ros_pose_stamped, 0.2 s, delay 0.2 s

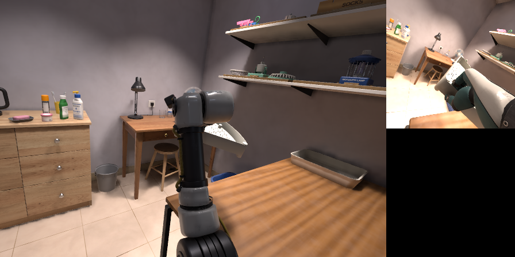R 735 -314 1081, 45 -4 -89, 83 -34 43, 0, tips 16 38 123, 21 51 126, 3 48 124, -13 45 121, -27 47 109. Base. Head -28 2. Camera 220 -46 1263, 84 -47 -27, -45 -88 13
pose: {position: {x: 0.7347, y: -0.3140, z: 1.0812}, orientation: {x: 0.800, y: 0.553, z: 0.179, w: 0.148}}
gripper: {position: 0.0000}
thumb: {thumb_x: 0.0159, thumb_y: 0.0380, thumb_z: 0.1233}
index: {index_x: 0.0207, index_y: 0.0505, index_z: 0.1257}
middle: {middle_x: 0.0034, middle_y: 0.0480, middle_z: 0.1242}
ring: {ring_x: -0.0126, ring_y: 0.0454, ring_z: 0.1210}
little: {little_x: -0.0267, little_y: 0.0475, little_z: 0.1088}
base: {forward: 0.0000, left: 0.0000, turn_left: 0.000}
head: {pan: -0.489, tilt: 0.028}

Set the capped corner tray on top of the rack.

pose: {position: {x: 0.7345, y: -0.3140, z: 1.1215}, orientation: {x: 0.799, y: 0.553, z: 0.178, w: 0.151}}
thumb: {thumb_x: 0.0191, thumb_y: 0.0696, thumb_z: 0.1066}
index: {index_x: 0.0194, index_y: 0.0297, index_z: 0.1158}
middle: {middle_x: 0.0044, middle_y: 0.0424, middle_z: 0.1211}
ring: {ring_x: -0.0116, ring_y: 0.0420, ring_z: 0.1191}
little: {little_x: -0.0266, little_y: 0.0474, little_z: 0.1088}
